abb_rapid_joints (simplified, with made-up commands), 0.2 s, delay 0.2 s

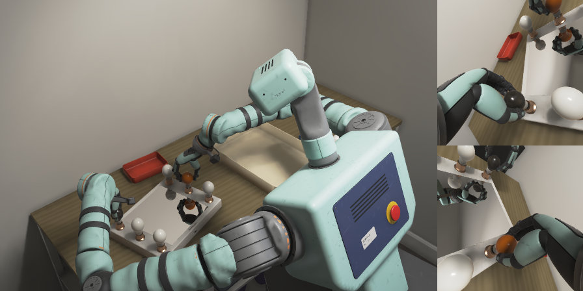R joints 95 46 -68 100 76 -71 60, 615 -2 90, 0 -1 -100, 77 64 -1, 28, tips 12 20 104, 18 62 105, 3 60 105. L joints 64 65 -31 97 94 -74 19, 650 240 92, -1 1 -100, -78 63 1, 29, tips 12 -19 104, 19 -60 106, 4 -60 105. Torso joints 52. Base. Camera -232 676 995, 58 -56 -59, -71 -70 -4
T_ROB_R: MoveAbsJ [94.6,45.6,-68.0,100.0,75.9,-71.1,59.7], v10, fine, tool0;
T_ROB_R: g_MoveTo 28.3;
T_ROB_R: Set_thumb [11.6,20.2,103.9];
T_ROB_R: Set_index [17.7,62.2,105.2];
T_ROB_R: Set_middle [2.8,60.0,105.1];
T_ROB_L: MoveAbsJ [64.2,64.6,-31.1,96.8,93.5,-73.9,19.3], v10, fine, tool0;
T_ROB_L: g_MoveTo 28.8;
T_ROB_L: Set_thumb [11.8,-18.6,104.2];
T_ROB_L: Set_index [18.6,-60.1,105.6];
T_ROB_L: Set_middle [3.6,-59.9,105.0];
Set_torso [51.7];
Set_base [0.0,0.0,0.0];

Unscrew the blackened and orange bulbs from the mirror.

T_ROB_R: MoveAbsJ [93.2,41.0,-60.7,79.6,119.1,-74.4,-19.2], v500, fine, tool0;
T_ROB_R: g_MoveTo 13.6;
T_ROB_R: Set_thumb [13.0,29.0,101.9];
T_ROB_R: Set_index [17.7,52.8,103.3];
T_ROB_R: Set_middle [3.6,55.1,103.7];
T_ROB_L: MoveAbsJ [68.8,60.7,-38.6,106.8,71.0,-101.4,95.8], v200, fine, tool0;
T_ROB_L: g_MoveTo 13.8;
T_ROB_L: Set_thumb [14.5,-30.6,101.5];
T_ROB_L: Set_index [17.8,-49.7,103.5];
T_ROB_L: Set_middle [3.7,-56.1,104.1];
Set_base [-0.1,0.0,0.0];
